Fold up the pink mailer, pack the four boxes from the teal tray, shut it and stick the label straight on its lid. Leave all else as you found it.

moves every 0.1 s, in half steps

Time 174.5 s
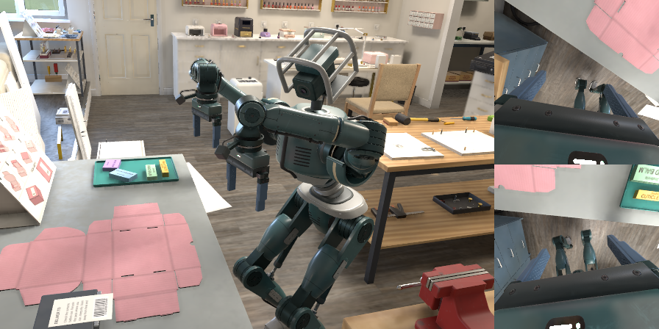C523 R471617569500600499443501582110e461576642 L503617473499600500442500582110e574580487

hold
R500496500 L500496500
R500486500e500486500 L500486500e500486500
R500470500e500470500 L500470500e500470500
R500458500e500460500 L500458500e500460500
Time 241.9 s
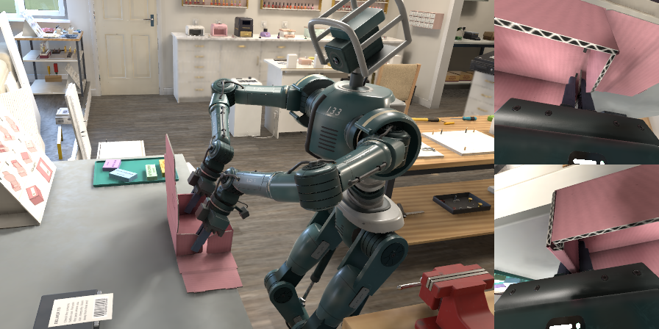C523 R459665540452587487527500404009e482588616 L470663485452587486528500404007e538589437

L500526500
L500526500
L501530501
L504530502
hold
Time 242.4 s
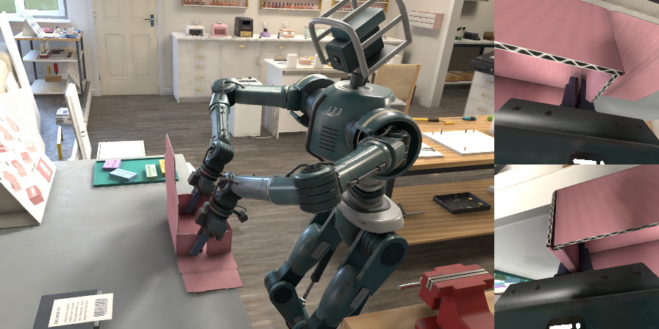C523 R459665540453587487527500404009e482588616 L470666485453587486528500404007e538591438

hold
L506522500
L506512500
L506500500
L503486500
L500476500
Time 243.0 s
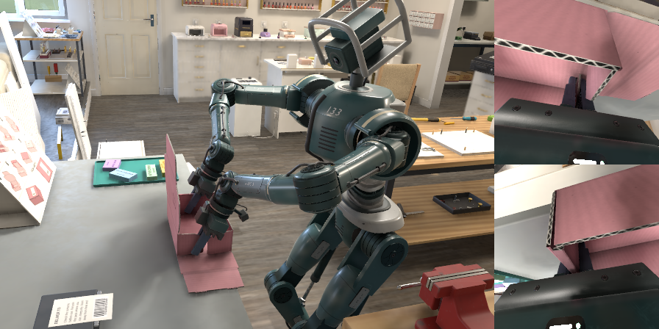C523 R459665540453587487527500404009e482588616 L470665485454587486528500404007e538590437

L497482500
hold
hold
L500500500
hold
L500500500
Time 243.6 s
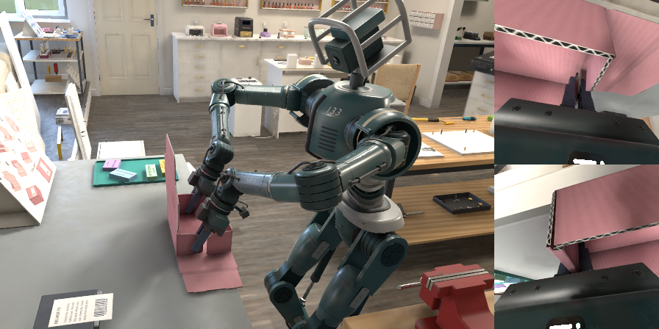C523 R459665540453587487527500404009e482588616 L470662485452587486528500404007e538589437

L500502500
L500516500
L500530500
L500538500
L501540501
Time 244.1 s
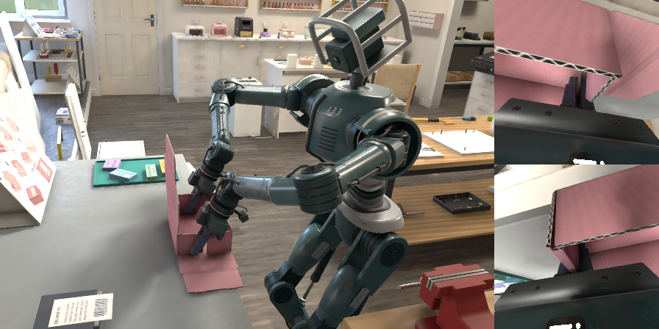C523 R459665540453587487527500404009e482588616 L470666485452587486528500404007e538591437

L503540500
hold
hold
hold
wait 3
L503532497
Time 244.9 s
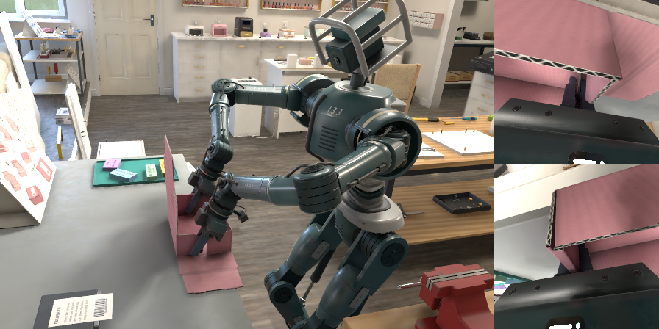C523 R459665540454588488526500403009e482588616 L470666486454588487527500404007e538591438

L503518497
L503502497
L501488499
L500476500
L497478500
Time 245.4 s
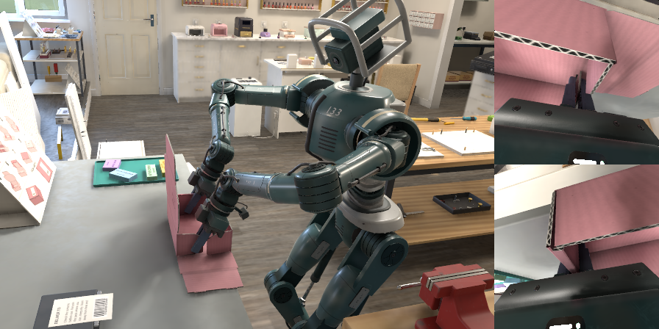C523 R459665540452587487527500404009e482588616 L470663486453587486528500404007e538590437

hold
hold
hold
hold
L500512500
L500524500
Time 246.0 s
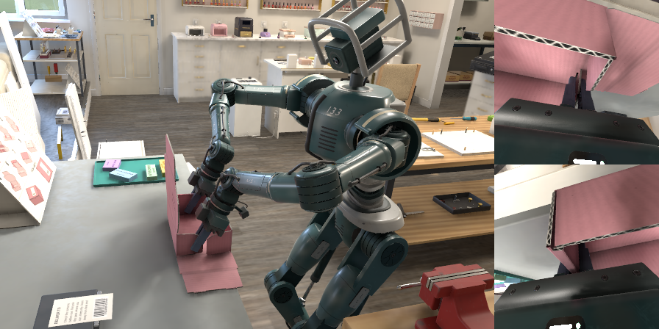C523 R459665540452587487527500404009e482588616 L470663485452587486528500404007e538590437

L500530500
L501530501
L503538500e496512504
L503548500
hold
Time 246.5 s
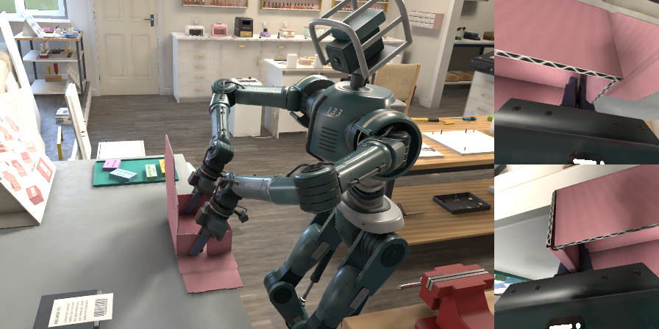C523 R459665540453588488526500404009e482588616 L470666486453587487527500404007e538591438

L503546497
hold
hold
hold
hold
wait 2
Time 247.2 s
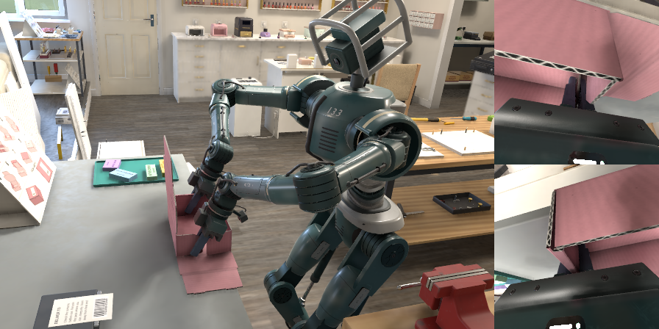C523 R459665540454588488526500403009e482589616 L470666486454588488527500404007e537591438

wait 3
L503538497
L503524497
L503506497
L503488497
L501474499
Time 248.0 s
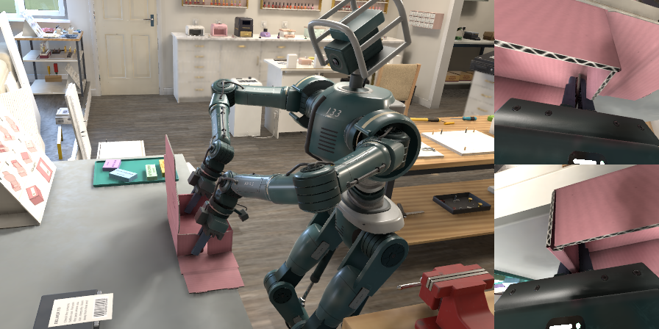C523 R459665540452587487527500404009e482588617 L471665486454588486528500404007e538590437

L499476499
hold
hold
hold
hold
L500502500500500500519
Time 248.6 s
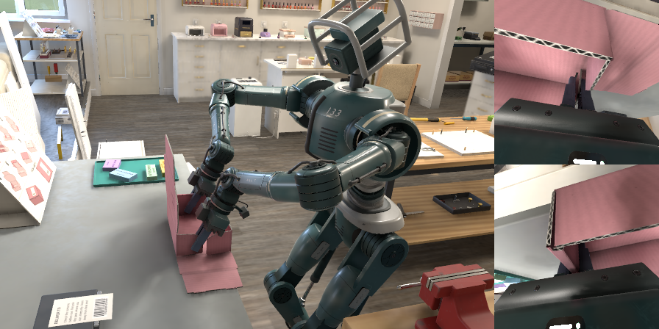C523 R459665540452587487527500404009e482588617 L470662485452587486528500404007e538589437

hold
hold
hold
hold
L499500501
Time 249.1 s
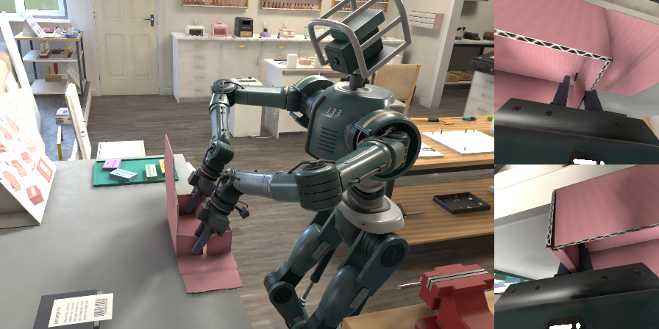C523 R459665540452587487527500404009e482588616 L470662485452587486528500404026e538589437

L503486500500500500507
L511462500
L523438501501498501500
L531422498504494502500
L533426494511484500496
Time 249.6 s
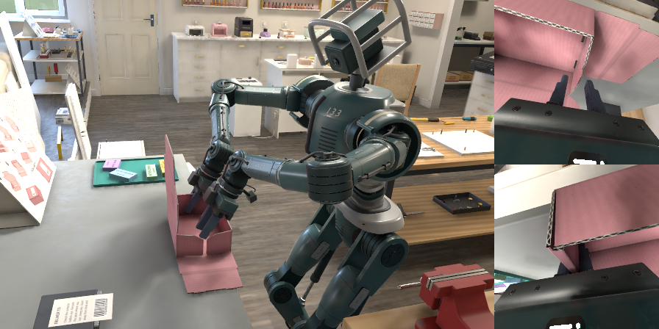C523 R459665540452587487527500404009e482588616 L476648485452586486531503405033e542583434

L531440490518470499500
L525460485526458498496e527484482
L519480482533452497500
L515492478535448497497
L515496478535446497500
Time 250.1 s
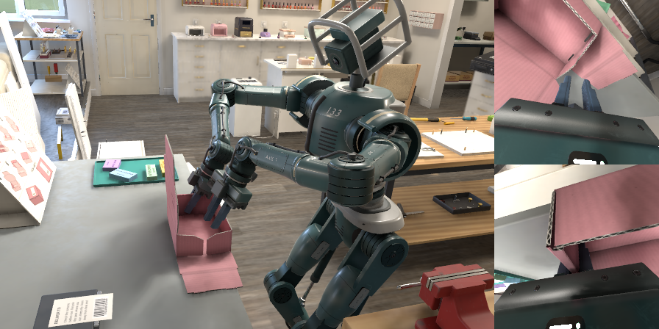C523 R459665540452587487527500404009e482588616 L482640481458590492567525430023e551581428

L515494478535446497497
L515494478535446497500
L515494478535446497497
L513494479535448497500e540502481
L515494478537448495497
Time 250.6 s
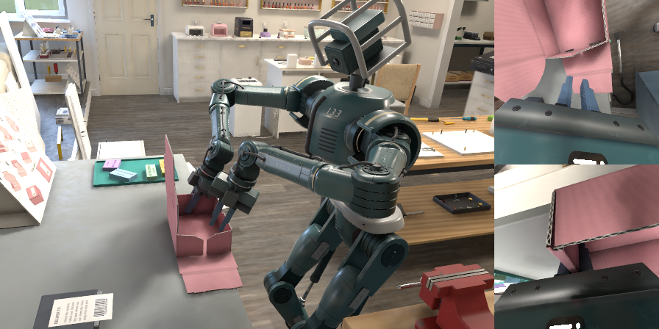C523 R459665540452587487527500404009e482588617 L486638475462592504591538483014e561584423

L515494478535448497500
L515494478535446497497
L515494481535446497500
L515498478534448490500
L513504476533450480500
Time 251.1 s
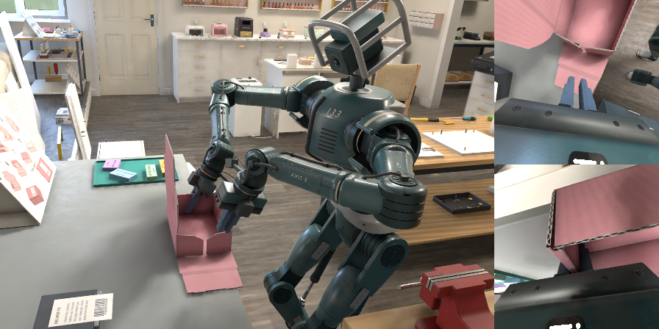C523 R459665540452587487527500404009e482589617 L490637469463592515587528541011e572586419

L512508478531452474500
L511508476531452471500e509498497
R501502501 L513510476531452471497e507498499
R507504502 L513510476531452471500
R511504503 L513510476531452471500
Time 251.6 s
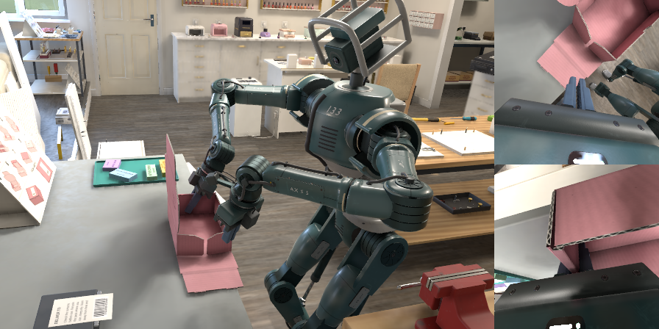C523 R459665540452587487527500404009e482588616 L494639462478593529561490579005e575587418

R513504505 L513508476531452471500
R510504505 L513510476531452471500
R510504505 L512508475529452473500
R511504503 L512510475529452473495
R511504503 L513508476531452471500
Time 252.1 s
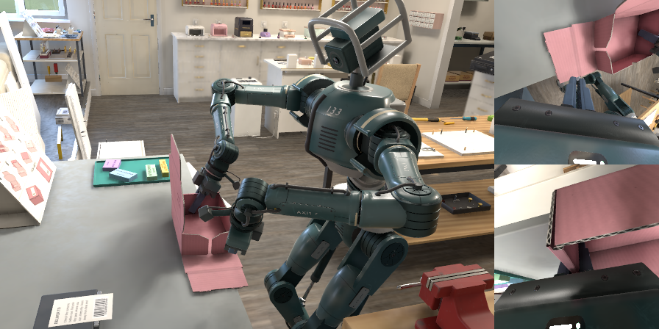C523 R462665541452587487527500404009e482588617 L498642456484587547513454588005e579589417

R508502503 L513510476531454471500
L513508476531452471500
L509508483523462478500
L503504492510482490500
hold
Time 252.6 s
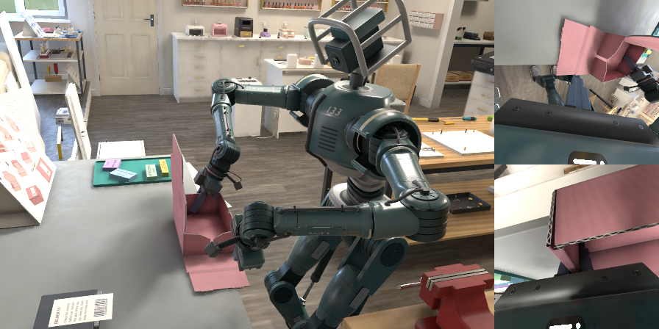C523 R463665541452587487526500404009e482588617 L500643452483579559478439576000e584591417

L500500500
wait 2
L519542491e510502499
L539586483e521512499
L543602482503500500500e521516499
L536598486
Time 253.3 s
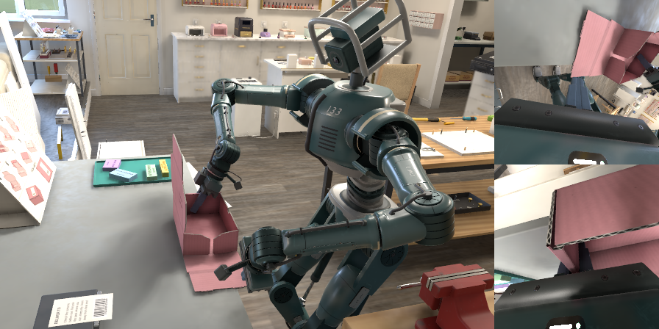C523 R463665541452587487526500404009e482588617 L506658449483579560478438575000e587593417

L517586501504500502500
L502572520504500502500
L487536545
L481500562501500501500
L481468559
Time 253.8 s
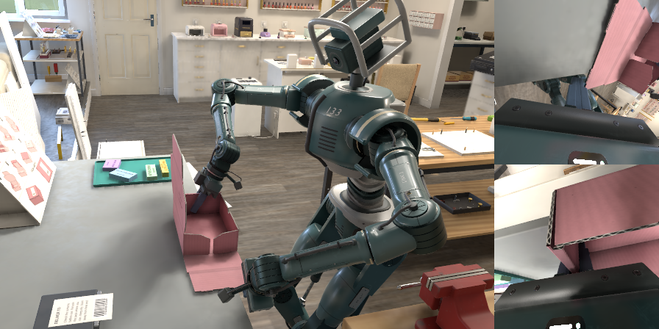C523 R463665541452587487526501404009e482588618 L506672456483577562479436574000e583598418

L482446548504500502510
L469432546508502503507
L459434533507502502514
L454436524506500500500
L448440527503500500524e456486506
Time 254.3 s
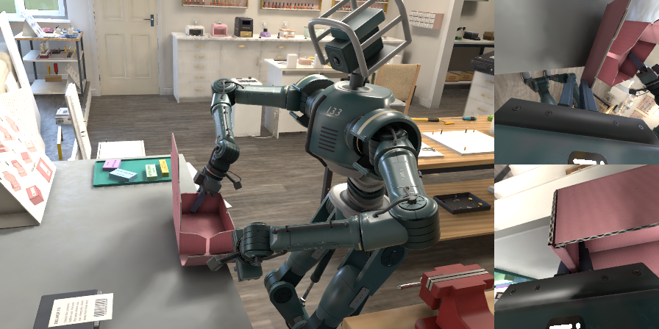C523 R463665542452587489524501403010e482588618 L499656464482574564480433571014e580595418

L451448541e455486507
L459456550500500500523e460486507
L470470558
L475486564499498499511
L478504564
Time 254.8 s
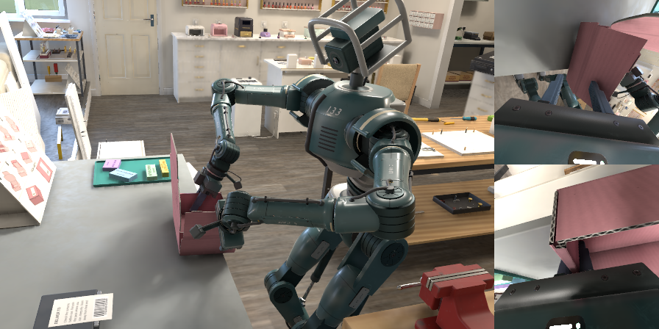C523 R463665541452587488525500403010e482588617 L489646478482574564480433572052e569592420

L483514560
L486516555497500500500
L487512548490500498496
L490512536475500494500e448472521
L494518522459502489500e435454528
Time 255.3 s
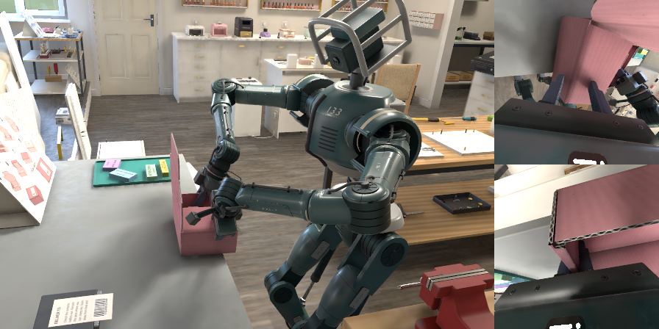C523 R463665541452587488526501403009e482588618 L485650492484580557478440577048e558591424

L497522511448502486500e431450537
L498528504444500484494
L500534500445500483500
L501542499450500484496
L502548496459500489500
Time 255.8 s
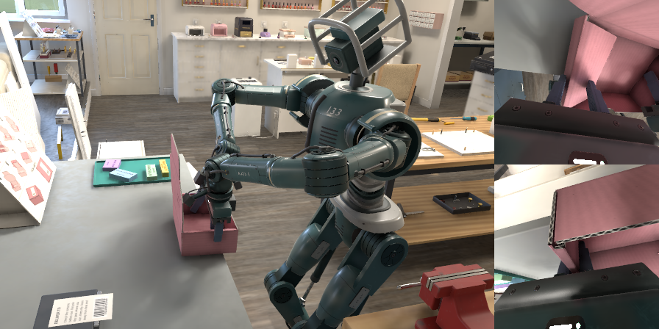C523 R463665541452587488526501403009e482588617 L485656493497599513473487595039e539581437

L503552494472500493490
L503538489486500497486
L503518492497500497490
L505508490501500499490
L506506486501500499490
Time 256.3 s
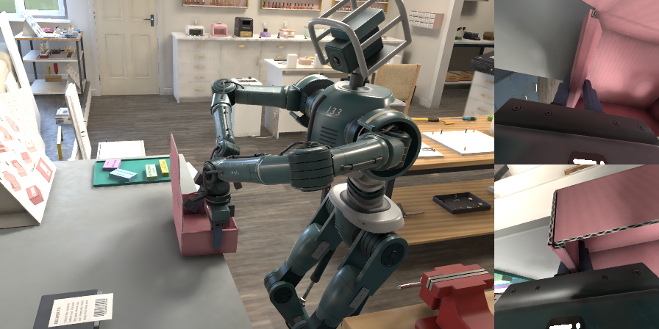C523 R463665541452587488526500403009e482588618 L485662491499600500473500596024e534581441

L505506487499500499490
L503506492497498497490
L502506493497498497490
L502506493497498497490
L502506493496498498491
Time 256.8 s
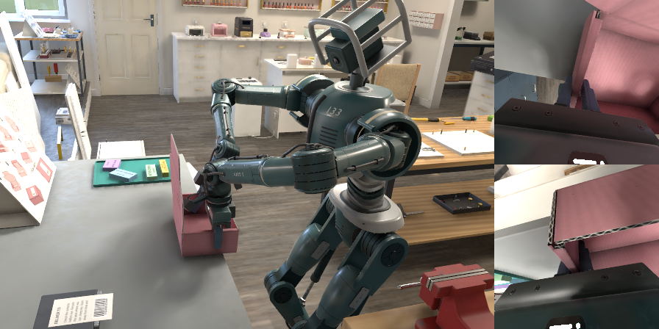C523 R463665541452587488526500403009e482588617 L485662491499600502473498596018e536581440

L502506493496498498491
L500506494497498497491
hold
L502506496497500497493
L500506497
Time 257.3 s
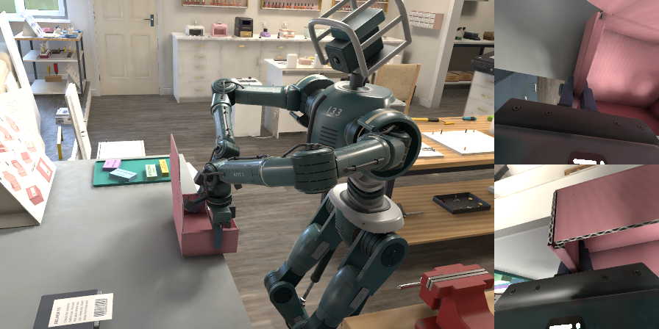C523 R463665541453587488526500403009e482588617 L486662490499600501473499596011e536581440

hold
L500506500499498499500
L500512500
L500526500499500499497
L500540500501500499497e490512510
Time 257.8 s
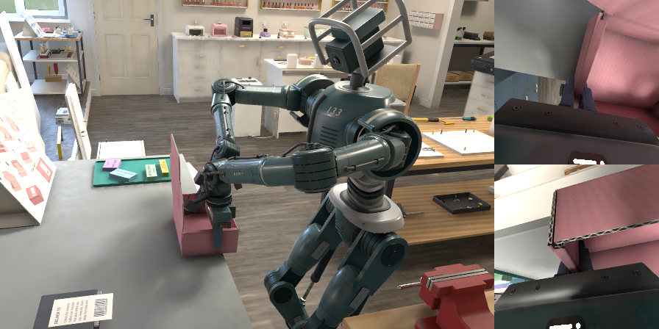C523 R463665541452587488526500403009e482588617 L486662490499600500473500596010e535581440

L500554500e490518510
L501550501501498499497e493526504
L503538503
L504530502
hold
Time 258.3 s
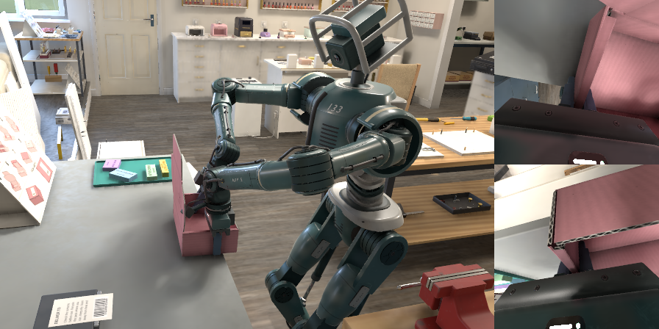C523 R463665541452587488526500403009e482588617 L485667489499600499474501596010e534583441

hold
L503522503501498499497
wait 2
R499498499 L501512501
R496496501 L500502503
R490490512 L491496514
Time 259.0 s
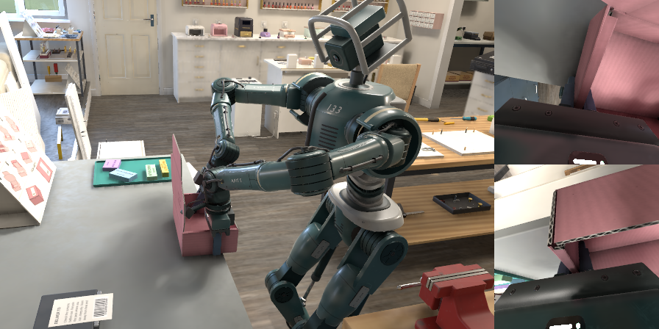C523 R463665542453587488526501403009e482588618 L485667490500600499473501596009e534583441

R481486529 L484492529
R472488546 L475492546
R464494558 L467496558
R458496567 L461500567e457508560
R457498571 L460502571e455510567
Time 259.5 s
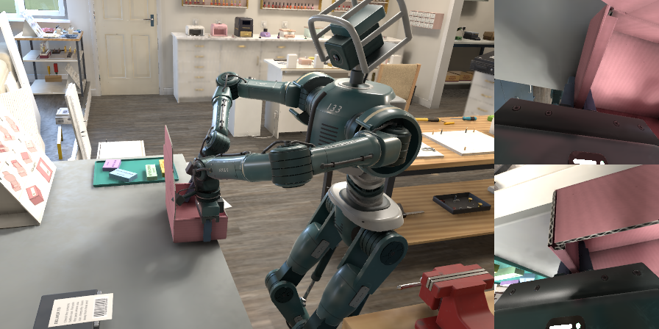C523 R454663557453587487527501404009e486585631 L476666505499600500473500596009e526585452

R457498574 L458502572e458508572
R457498574 L458502572
R455498572497500503500 L458500572
R457500571 L461502570
R461500564 L464504564501500499500
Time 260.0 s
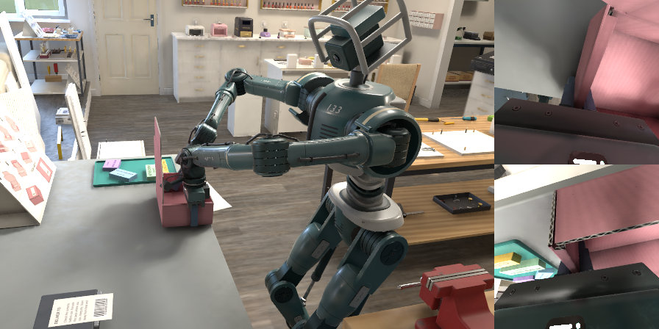C523 R442663576453587487527500404009e493584646 L465666525499600500472500596009e516588472

R467502556 L469508554
R473508542 L476512542
R481512529499500501518 L484514526499500499519
R491508514 L493510513
L498508504501500499500
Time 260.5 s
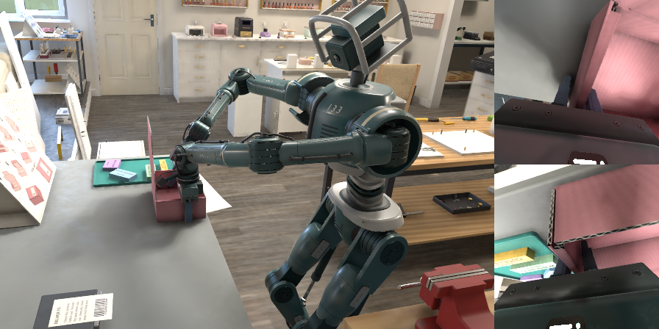C523 R437664584453587487527500404023e497584651 L460668532500600499472501596027e514593485

L500506503
L500506503
hold
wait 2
R521466508e516480520 L499462501e500472492
R541428514e534468539 L501422501e499448487
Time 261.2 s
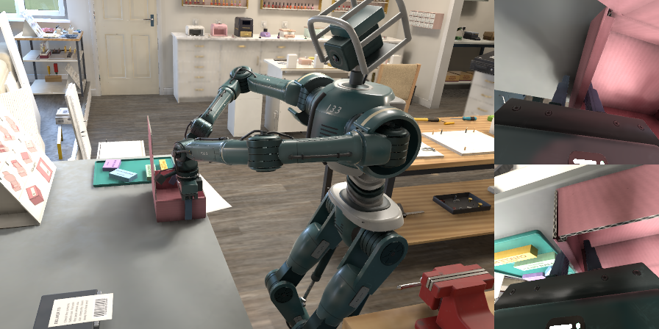C523 R440659586452587486527500404028e498583653 L460662533500600500472500596028e514591485

R545416518497504500500e540472542 L509404497509502497500e505446468
R536428521497512494504 L523416495517504492503
R509456530493526484500 L536436488532506487500
R485482539488540476505 L547450483544508483500
R473494544485546473500 L551448463550508486500
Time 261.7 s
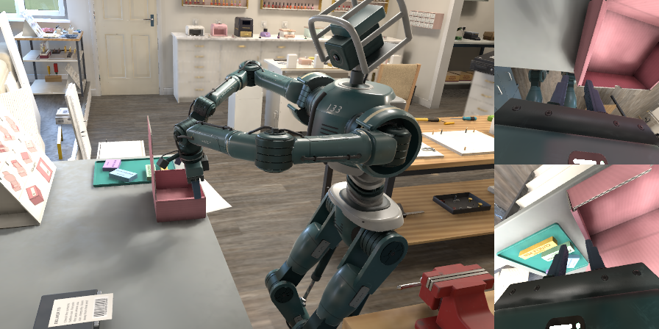C523 R443646594461592490504491400034e505578660 L469643530510596526476477594031e518583468

R475496546485546473503 L550444445550506492504
R475496546485546473500 L545444428545502499500e567514382
R475494546485546473500e496498496 L539450416537500504500
R475494546485546473500e493494493 L535456406528498509500
R473494544485546475505e492494491 L536462403521496513503
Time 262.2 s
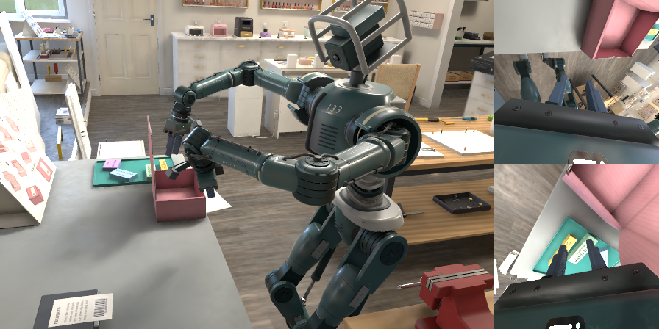C523 R436645606482598489458482411041e505577659 L480629508507582557479445581038e537587439

R475496546487546474500 L538470401514496515500
R475494546485546473500 L541474401509496516500
R475496546485546473500 L544480401502496517500
R475496546487546474504 L550482401497496517503
R475494546487546474500 L554484403491498517500
